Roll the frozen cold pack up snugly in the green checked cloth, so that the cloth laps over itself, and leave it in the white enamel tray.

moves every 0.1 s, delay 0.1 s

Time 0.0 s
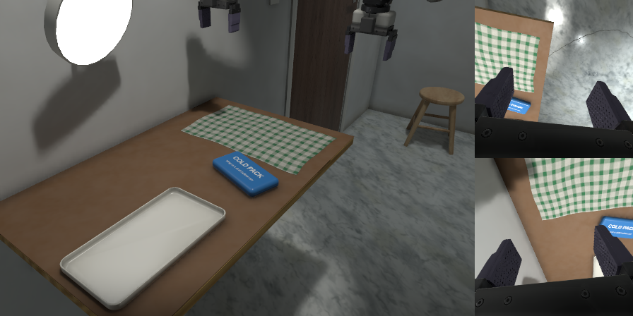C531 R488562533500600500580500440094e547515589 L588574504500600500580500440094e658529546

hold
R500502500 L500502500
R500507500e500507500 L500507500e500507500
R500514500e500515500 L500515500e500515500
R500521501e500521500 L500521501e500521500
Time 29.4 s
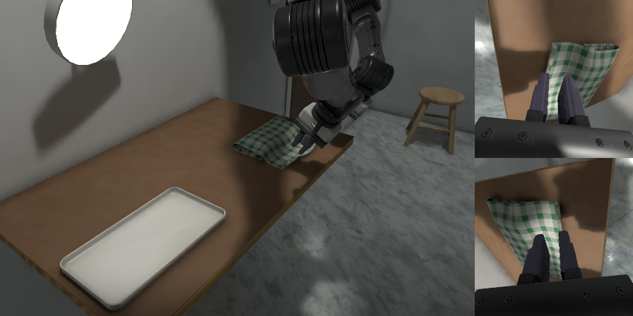C531 R570620501461587530569550447016e596549563 L541620463461587531431450552016e528534389

B513523488
B519533484
B523541480
B525548476
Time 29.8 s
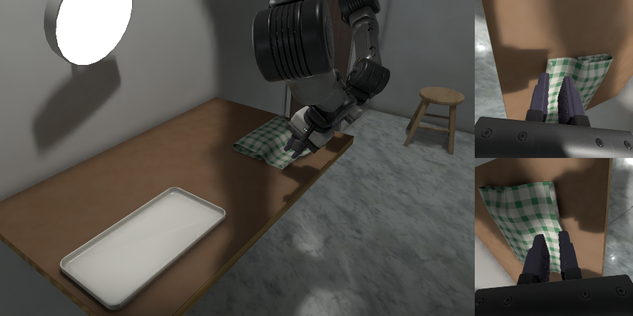C531 R564620493462587531567550445016e591549553 L534620455462587532432450554016e519534381

B527554473
B529559471
B529562470
B528563470
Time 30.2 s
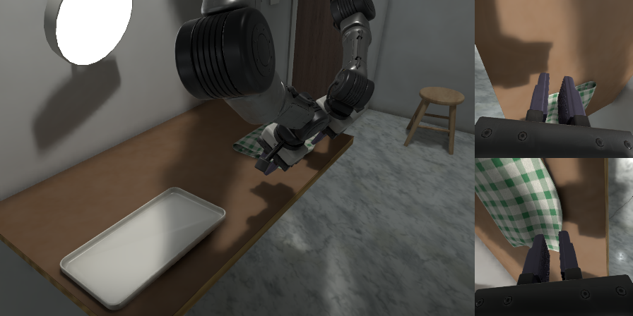C531 R549620471464587534563549440016e580549529 L515620436464587535437450559016e494534364

B526562471
B523560472
B519555474
L501500501 B516549477
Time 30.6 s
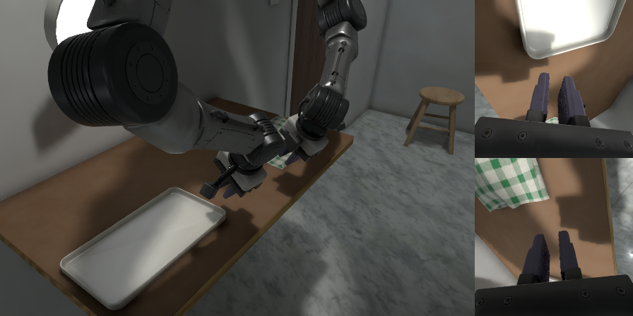C531 R529620446467587537557550435016e566549502 L493620414467587538442450564016e467534344

B514541481
B510532485
B506523489
B503512494
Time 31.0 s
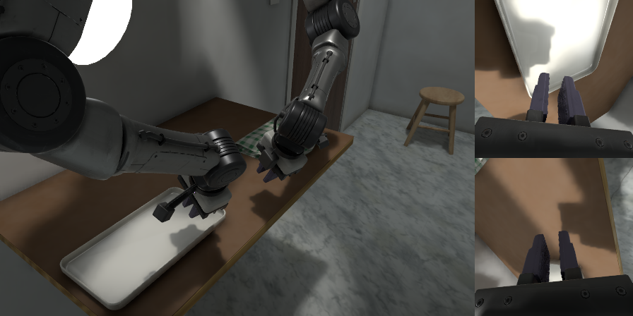C531 R516620429469587539553550431016e557549483 L478620400469587539446450568016e448534331

hold
hold
hold
hold
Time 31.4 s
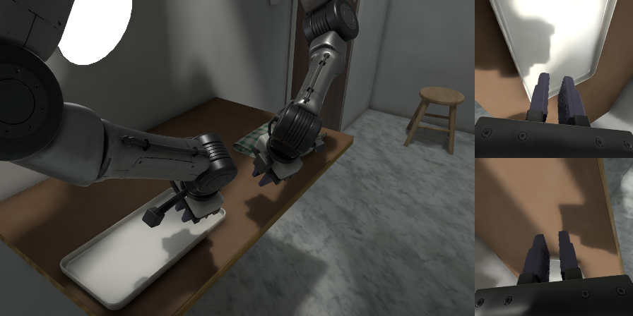C531 R515620427470587539553550431016e556549480 L476620398470587540447450568016e445534329

hold
hold
hold
R502500507498502500537 L502500506500497498538
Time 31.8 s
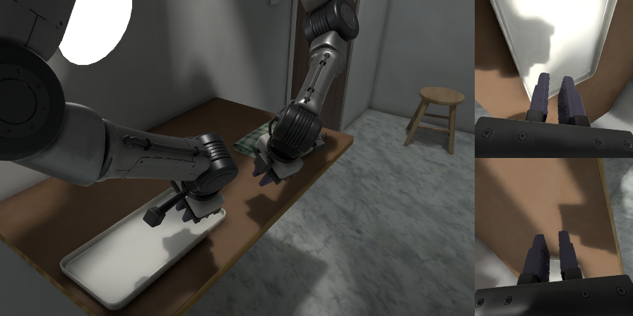C531 R515620427470587539553550431016e556549480 L476620398470587540447450568016e445534329

R504500515495505500500 L505500514500492495500
R508501527492509500500 L510501526500487490500
R510502536489512500500 L513501533500483487500
R511502543486515500500 L516501540500479485500
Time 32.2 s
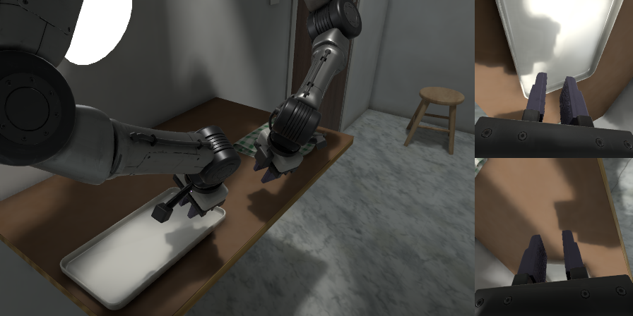C531 R517620433473589535547545424028e560549486 L479621403473589537436455562025e447537332

R512501548484517500500 L518501545500476483500e514526527
R513501550484517500500 L519501547500475482500e515526530
R512501550484517500500 L517501547500476482500e517523530
R512501548483517500500 L518501546500476482500e520521530
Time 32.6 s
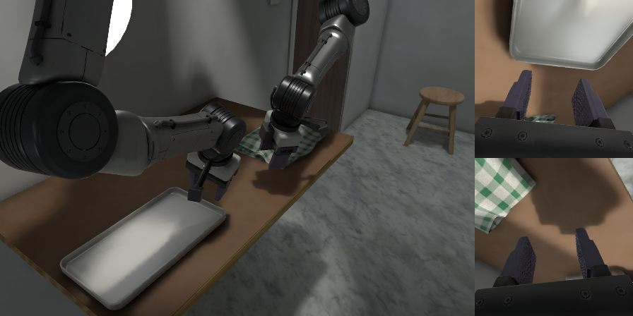C531 R522621452479596521527526407053e569544508 L486621421484594529411473536054e453547343

R512501549484517500500 L519500546500475482500e522520531
R512501549484517500500 L519500547501475482500e523518532
R512500549484517500500 L518500547501476482500e524516532
R512500549484517500500 L519500547500476482500e526514533
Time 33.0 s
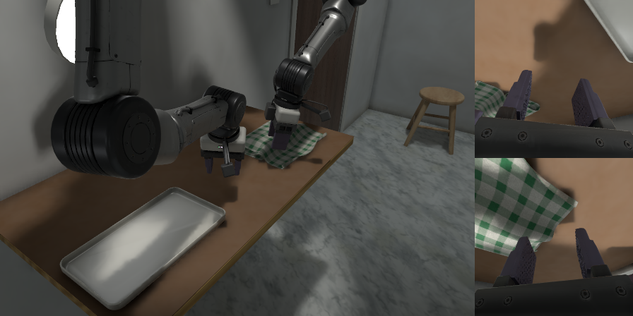C531 R527621473482598502503502400053e574535531 L494621441499596526400499501054e463556356

R512500549484517500500 L519500547500476482500e526512534
R512500549483517500500 L519499547500475482500e527509534
R511500549483517500500 L517499547500475483500
R511500548484517500500 L518499547500476483500
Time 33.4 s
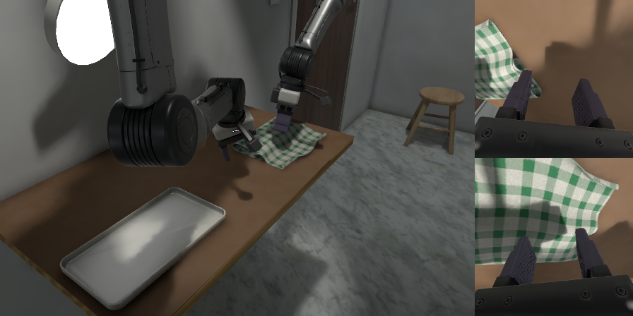C531 R533621496480596480475475406053e573518557 L503621463517594529412528461054e477562374

R511500548484517500500 L518500547501476482500
R511501546484517500500 L517502543501477483500
R508504541485516500500 L513505536500480485500
R504512526490511500500 L510512525500487491500
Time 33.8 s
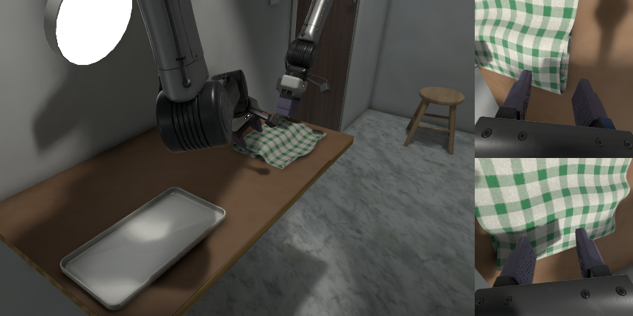C531 R537621514474590466455458421053e572509564 L510622480527589537436545438054e487562384

R500520512495505500500 L507519515
R497524500 L505523508
R496522495 L503521506
R495514492500500500500 L505513507
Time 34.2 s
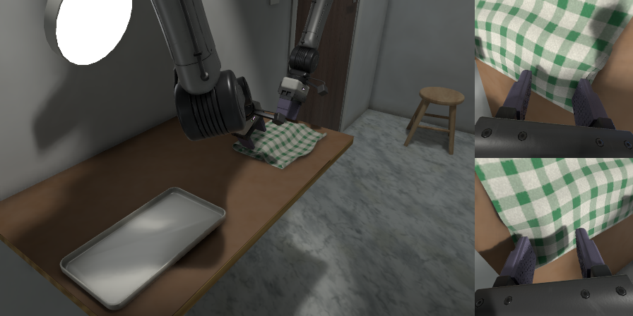C531 R538628521470587460447450431053e570512564 L513629488530587540448550431054e491562393

R494506490 L507505509
R493502490 L508501510e501500511
R492501489 L508501510
R492501489
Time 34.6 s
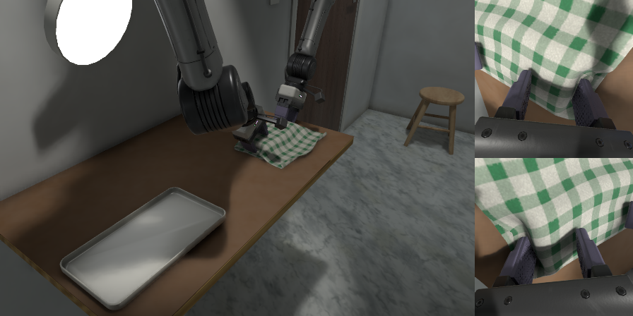C531 R536632519470587461447451431054e568516563 L515632491529587539447549431055e491561398

L507500508502500498500
hold
hold
R493491491 L507491507
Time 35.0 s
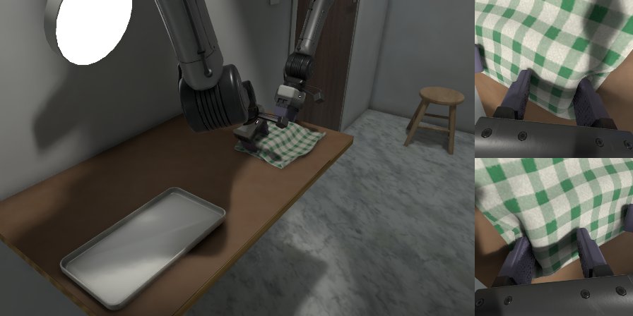C531 R536632518472588463446453430056e568516563 L515632492528588537446547430056e492561399

R493480490 L507480507
R493471491497500503507 L506469507504500497507
R492467490 L504464506
R486468483 L498465500
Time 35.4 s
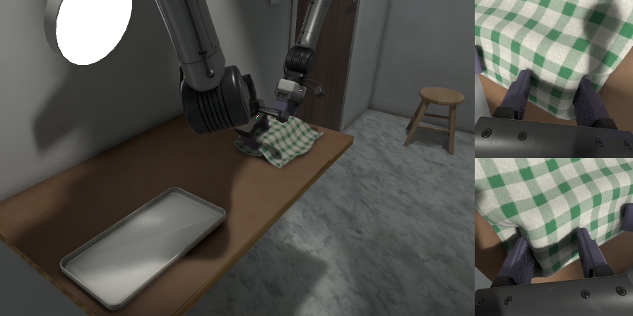C531 R536625518472589463446454430056e570511565 L515626491528588538447547429057e493561396

R478472475 L490470492503501498500
R468482465e490509504 L481480481
R461491458e485524499 L474490474e479502468
R457496455 L470495470e475501465
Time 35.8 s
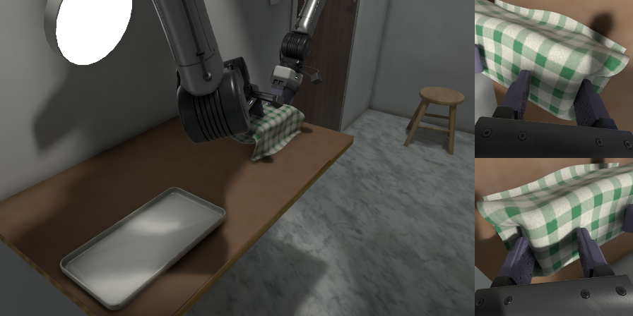C531 R530615512472589463446454429057e569507568 L510615486528588537447547430057e491561388

R457497454 L470496469503500498500e474499465
R458498454 L471496470
R458498454496499503500 L471497470
R457497454 L470497470
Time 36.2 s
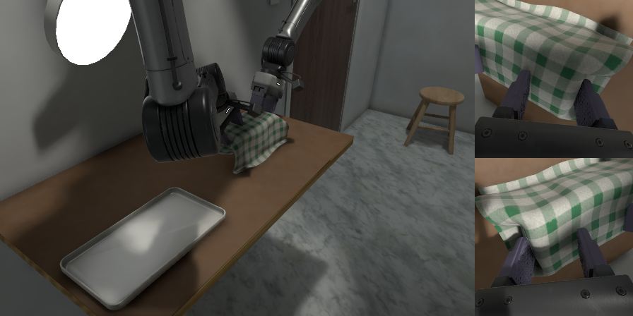C531 R515615497472589463446454429057e563520564 L495615470528588538447547429057e480561372

R457496455 L470497470
R457497455 L471497470
R457497454e478538471 L471497470
R458497454 L471497470503500497500
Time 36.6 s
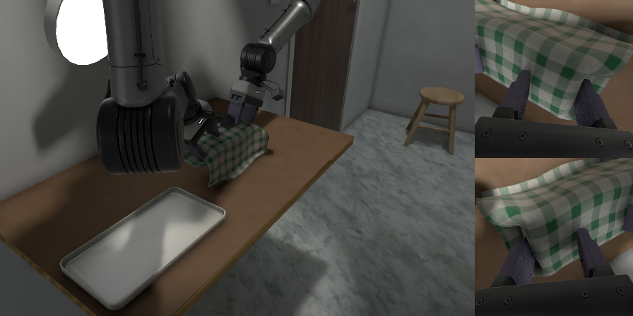C531 R500615482472588463447453429057e558535555 L480615455528588537447547429057e470557358

R457496455 L470497470
R458496455496499502500 L471497470
R458496455 L471497470504500498500
R457497455 L471497470
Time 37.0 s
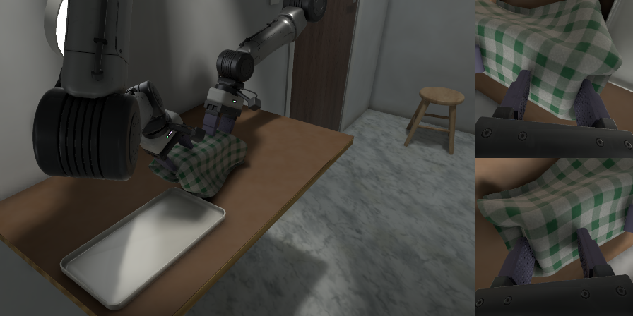C531 R485615466472588462447453429057e548548542 L465615439528588537448547429057e459549345

R458496455e468525462 L471497470
R458496454e466522462 L471498471
R458496455e466519462 L471498471503500498500
R458496455e466516461 L472498471
